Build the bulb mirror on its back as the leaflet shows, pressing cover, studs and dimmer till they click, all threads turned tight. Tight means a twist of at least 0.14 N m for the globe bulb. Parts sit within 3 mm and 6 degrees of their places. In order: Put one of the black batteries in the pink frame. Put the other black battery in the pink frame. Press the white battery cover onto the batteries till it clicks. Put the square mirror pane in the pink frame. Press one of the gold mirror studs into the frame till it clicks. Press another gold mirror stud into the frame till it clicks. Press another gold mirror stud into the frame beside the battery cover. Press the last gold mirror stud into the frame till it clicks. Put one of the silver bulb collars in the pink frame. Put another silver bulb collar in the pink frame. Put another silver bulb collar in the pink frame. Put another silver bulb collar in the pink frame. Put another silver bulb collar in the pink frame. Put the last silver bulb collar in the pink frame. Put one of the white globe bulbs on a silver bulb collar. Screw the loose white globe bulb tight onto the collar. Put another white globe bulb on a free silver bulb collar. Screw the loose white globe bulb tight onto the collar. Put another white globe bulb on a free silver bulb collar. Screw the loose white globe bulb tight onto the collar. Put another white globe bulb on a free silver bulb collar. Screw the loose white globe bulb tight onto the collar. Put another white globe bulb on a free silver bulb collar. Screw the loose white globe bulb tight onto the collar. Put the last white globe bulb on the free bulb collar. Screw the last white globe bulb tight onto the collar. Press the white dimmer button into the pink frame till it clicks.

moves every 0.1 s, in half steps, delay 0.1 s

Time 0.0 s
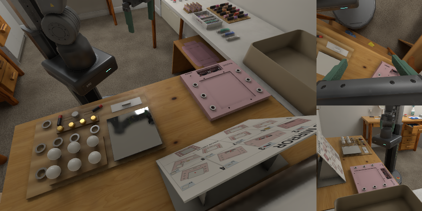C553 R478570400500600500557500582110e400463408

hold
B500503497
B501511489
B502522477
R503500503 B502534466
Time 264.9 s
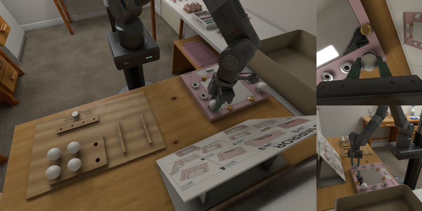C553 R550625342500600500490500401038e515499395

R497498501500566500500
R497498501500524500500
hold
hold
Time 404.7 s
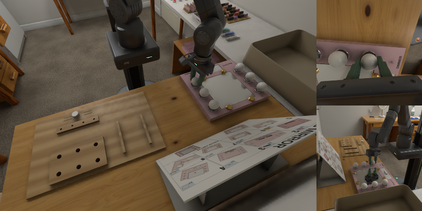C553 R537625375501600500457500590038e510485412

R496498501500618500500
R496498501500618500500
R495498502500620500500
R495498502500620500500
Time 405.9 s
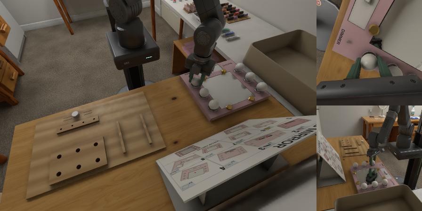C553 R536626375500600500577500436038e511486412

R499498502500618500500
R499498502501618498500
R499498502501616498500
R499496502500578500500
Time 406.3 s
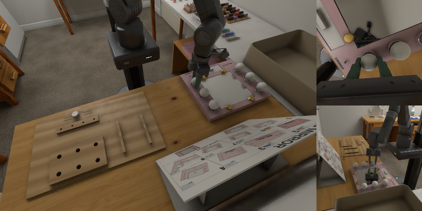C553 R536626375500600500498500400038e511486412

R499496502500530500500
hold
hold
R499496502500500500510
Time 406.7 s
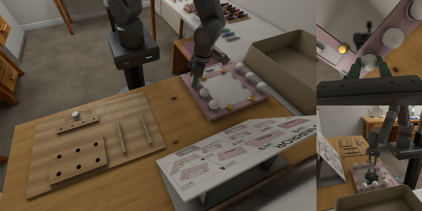C553 R536626375499600500463500407038e511486412

R499496502500500500506
hold
R497498501
hold
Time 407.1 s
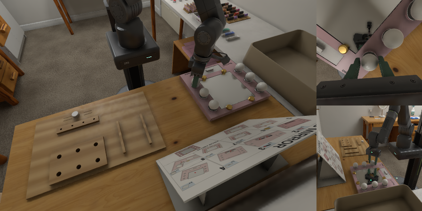C553 R536625375499600500463500407044e511486412

hold
R497498501500482500500
R497498501500436500500
R497500501501400498500
R497500501501388498500
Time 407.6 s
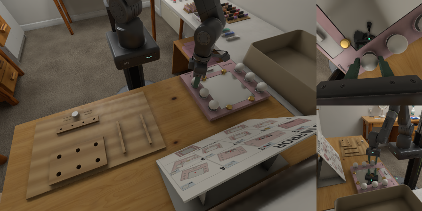C553 R536625375499600500495500400044e511486412

R498498499500386500500
R500498500498386499500
R499498502500386500500
R497498501500386500500
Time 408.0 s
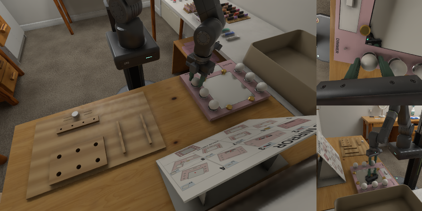C553 R536626375500600500573500432044e511486412

R497498501500404500494
R497498501500448500500
hold
hold
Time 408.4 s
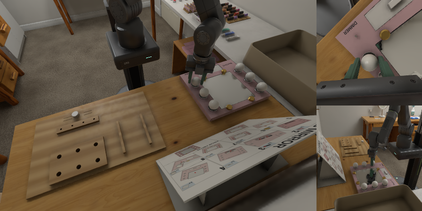C553 R536625375500600500598500481044e511486412

R497500501500500500494
hold
R497500501500518500494
R497500501500564500500
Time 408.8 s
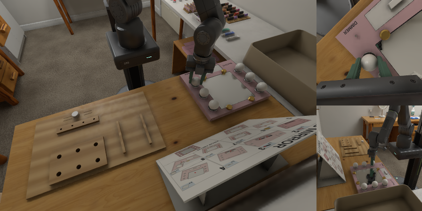C553 R536625375500600500598500479038e511486412

R497500501500600500500
R497500501500612500500
R496500501500614500500
R496500501500614500500
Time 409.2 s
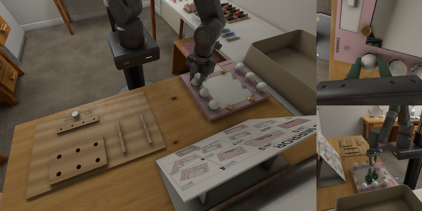C553 R536625375500600500558500419038e511486412

R496498501500614500500
R496498501500616500500
R496498501500598500500
R497498501500556500500
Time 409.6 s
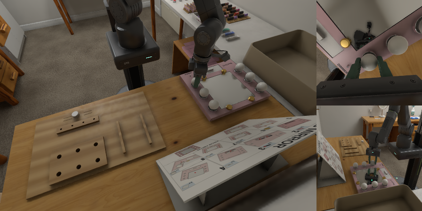C553 R536625375500600500479500402039e511486412

hold
hold
R499498502498504499510
hold
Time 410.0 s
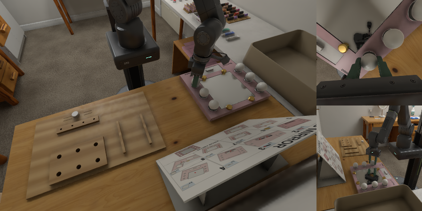C553 R536625375499600500465500406038e511486412

hold
hold
hold
hold
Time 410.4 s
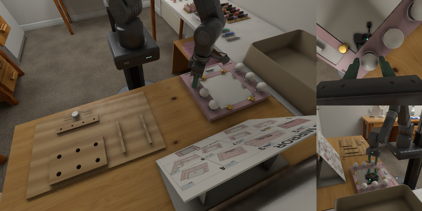C553 R536625375500600500464500407048e511486412

R498498499
R498486499
R497468501
R496444501
R494426500500498500494
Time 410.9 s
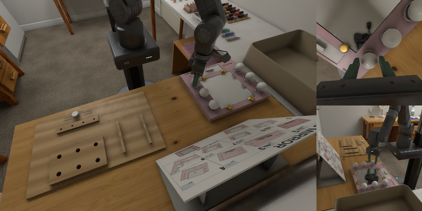C553 R536622375500600500464500407048e509484414

R471418492500486500500
R440422483500470500500
R409448475500456500500
R390480470502448501500
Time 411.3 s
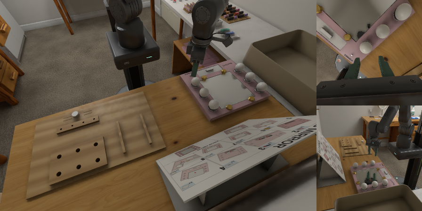C553 R530605373500600500475500403042e495474420

R383496466502444501500
R383500466499442502500
R380500467497440501500
R380500467500440500497
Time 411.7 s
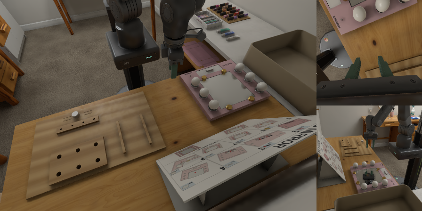C553 R505603366500600500516500401042e482471418

R382500468499442502500
R382500468499442502497
R382500468499440502497
R381500465499440502500
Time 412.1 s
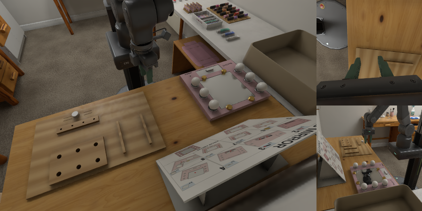C553 R479603359501600500558500418042e471470414

R381500465499442502500
R381502465499442502500
R383502466499442502500
R383500466499440502500
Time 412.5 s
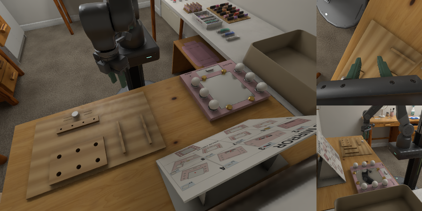C553 R453603352501600500588499452039e461471408

R383500466499440502500
R381500465499442502500
R381502465499442502500
R385508466499442502500
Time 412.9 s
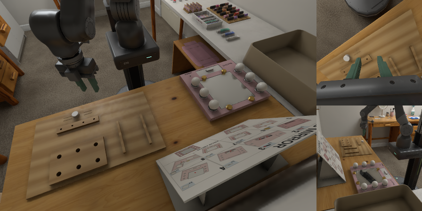C553 R427603345501600500600499495039e450474401

R402534472499450502500
R425566478499462502500
R456580487499478502500
R485578495499492502500
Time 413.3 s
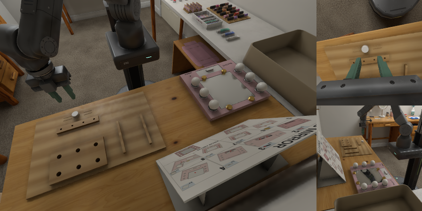C553 R405610339501600500595499532039e438482390

R500560500
R502540501
R501520503
hold
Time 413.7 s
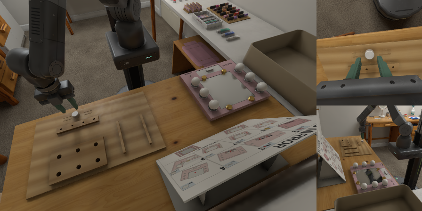C553 R403624338500600500594500535039e434489381

hold
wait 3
R503498503
R505498504
hold
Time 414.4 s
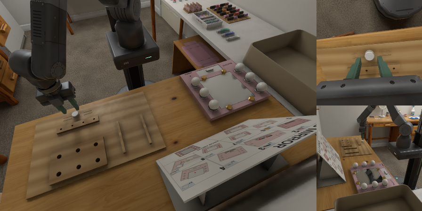C553 R403625338500600500594500535039e434490381

hold
R500516500
R500532500
R500538500
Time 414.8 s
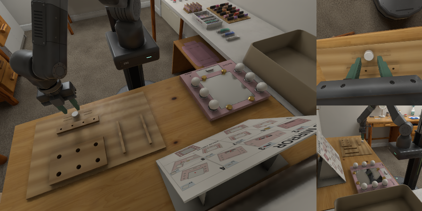C553 R404626338500600500594500535039e434491380

R500536500
R500524500
R501510503
R501500503
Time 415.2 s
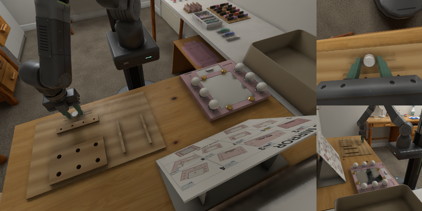C553 R403634337500600500594500535039e432496375

hold
R499498502500500500461
hold
R501498503
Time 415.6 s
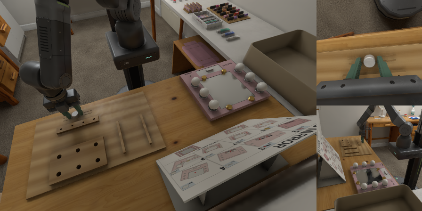C553 R403634338500600500594500535039e432496375

hold
hold
hold
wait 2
R502480501
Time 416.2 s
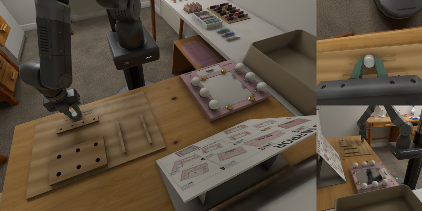C553 R403634338500600500594500535026e432496375

R504460501
R518442510
R538434519
R570442531
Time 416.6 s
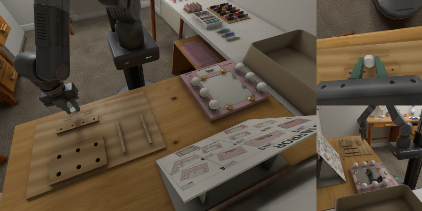C553 R406625339500600500594500535026e435491380

R599460543500498500500
R614472550
R616478551
R616484551
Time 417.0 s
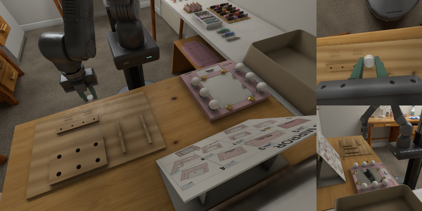C553 R428616348500600500593500536026e447480391

R615490553
R617496553501498498500
R618500551
R618500549
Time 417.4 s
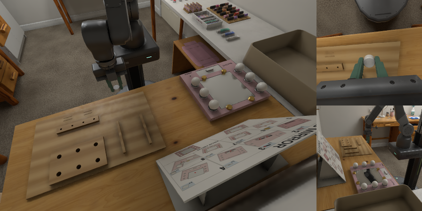C553 R453615359500600500593500536026e462475400

R618500551
R618500551
R618500551501498498500
R618500551
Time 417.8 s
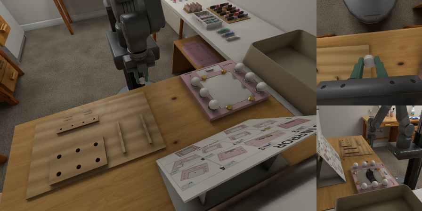C553 R479615369499600500593501537026e475473408

R618500549
R618500549
R618500549501498498500
R616502551
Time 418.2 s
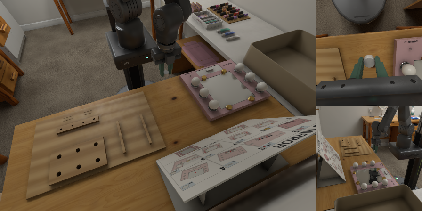C553 R505615380499600500593501537026e488473417

R611504547
R594516539
R574526532
R552526520
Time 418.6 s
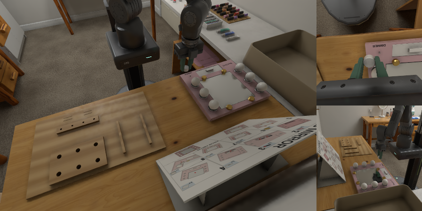C553 R527617390499600500593501538026e500476423

R532522511
R513512506
hold
hold
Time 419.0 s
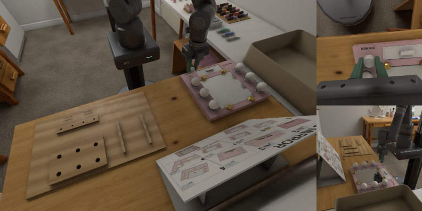C553 R533621392500600500593500538026e507479423

hold
R498500499
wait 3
R496498501
hold
R496500499
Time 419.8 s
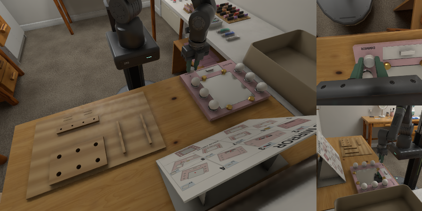C553 R533621392500600500593500538026e507479423

hold
hold
hold
R498508499
R498520499
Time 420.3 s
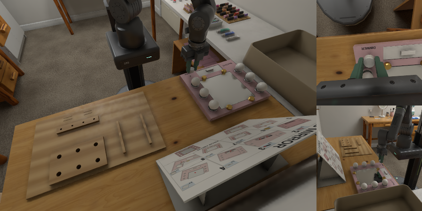C553 R533621392500600500593500538026e507479423

R498524499
R498520499
R498514499
R500510500
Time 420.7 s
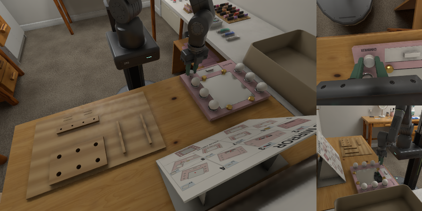C553 R533626391500600500593500538026e511482421

R498508499
R497506501
hold
hold
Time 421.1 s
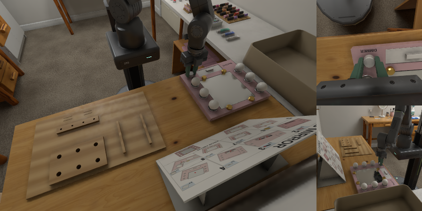C553 R533628391500600500593500538026e512484420

hold
R498500499
R498502499500500500510
hold
R499500502
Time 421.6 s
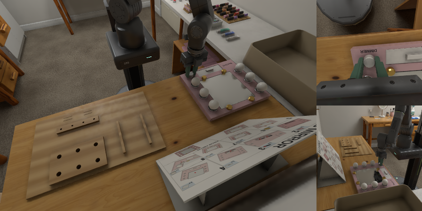C553 R533629391500600500593500538026e513484420

hold
hold
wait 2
R498494499
R498488499
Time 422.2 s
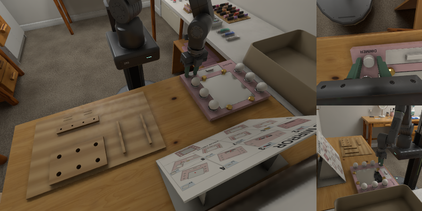C553 R533629391500600500593500538036e513484420

R497482501
R497480501
R497486501
hold
